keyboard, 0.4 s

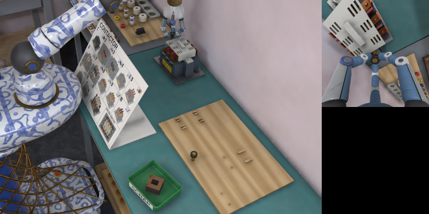R 95 1016 1398, 1 100 0, -81 1 58, 19, tips 0 -19 146, 15 8 146, -15 8 146. Base. Camera 2006, 3 73 68, 100 -4 0

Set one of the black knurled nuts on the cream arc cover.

> e51 x15
